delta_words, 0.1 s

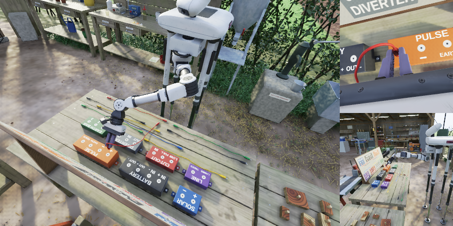R -257 724 456, -26 75 -61, -92 1 39, 12. Base. Camera 854, 7 71 71, 100 -9 0

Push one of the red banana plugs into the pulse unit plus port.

R left 5 down 5 near 8 tipnear 2 cw 2 tipleft 1 close 11 B500500500
